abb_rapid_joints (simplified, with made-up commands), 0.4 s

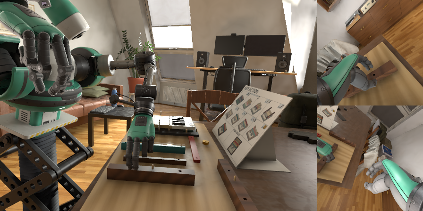R joints 140 97 -89 123 -90 90 -153, 421 -383 303, 1 0 -100, 100 -1 1, 21, tips 15 29 125, 24 65 126, 7 65 126, -10 40 66, -21 39 60. L joints 113 12 -110 89 101 -33 -2, 494 -150 65, 2 -4 -100, -25 97 -4, 37, tips 15 -20 125, 24 -72 125, 6 -73 125, -10 -40 66, -21 -39 60. Torso joints 163. Base. Camera 712 -678 352, -28 94 -20, 96 29 5
T_ROB_R: MoveAbsJ [140.0,97.1,-88.9,123.2,-90.1,90.0,-153.2], v10, fine, tool0;
T_ROB_R: g_MoveTo 20.7;
T_ROB_R: Set_thumb [15.1,28.9,124.9];
T_ROB_R: Set_index [24.0,64.5,125.7];
T_ROB_R: Set_middle [6.5,64.6,125.9];
T_ROB_R: Set_ring [-9.9,40.2,66.2];
T_ROB_R: Set_little [-21.0,39.3,59.8];
T_ROB_L: MoveAbsJ [112.7,12.3,-109.7,89.5,100.8,-33.4,-2.2], v10, fine, tool0;
T_ROB_L: g_MoveTo 37.3;
T_ROB_L: Set_thumb [15.4,-20.4,124.9];
T_ROB_L: Set_index [23.5,-72.5,125.3];
T_ROB_L: Set_middle [6.2,-73.1,125.5];
T_ROB_L: Set_ring [-9.7,-40.1,66.2];
T_ROB_L: Set_little [-21.3,-38.7,59.8];
Set_torso [163.1];
Set_base [0.0,0.0,0.0];

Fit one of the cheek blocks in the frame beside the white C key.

T_ROB_R: g_MoveTo 20.9;
T_ROB_R: Set_index [24.0,64.9,125.6];
T_ROB_R: Set_ring [-9.9,40.3,65.5];
T_ROB_R: Set_little [-21.7,39.4,59.4];
T_ROB_L: MoveAbsJ [110.7,11.8,-110.4,88.4,99.8,-32.5,-2.6], v50, fine, tool0;
T_ROB_L: g_MoveTo 37.5;
T_ROB_L: Set_thumb [15.3,-20.6,124.8];
T_ROB_L: Set_index [23.5,-72.2,125.3];
T_ROB_L: Set_middle [6.3,-73.6,125.7];
T_ROB_L: Set_ring [-9.8,-40.2,65.6];
T_ROB_L: Set_little [-21.1,-38.7,59.8];
